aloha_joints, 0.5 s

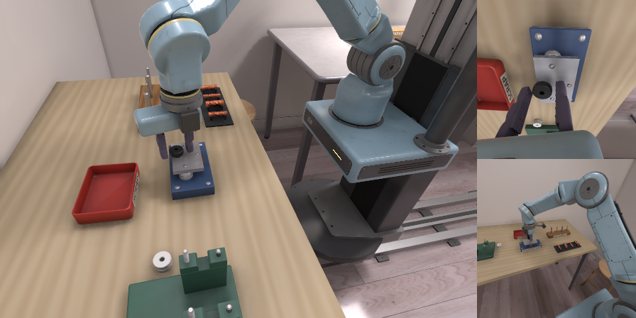R joints -6 43 28 84 -42 69 -84, 598 221 65, 0 -1 -100, -97 -24 0, 37. Torso joints 411. Base. Camera 609 643 384, -20 -74 -64, -97 23 4
[-0.104, 0.752, 0.483, 1.463, -0.724, 1.202, -1.460, 0.52, 0.411, 0.000, 0.000, 0.000]

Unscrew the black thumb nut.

[-0.277, 0.747, 0.238, 1.399, -0.525, 1.200, -0.496, 0.52, 0.411, 0.000, 0.000, 0.000]
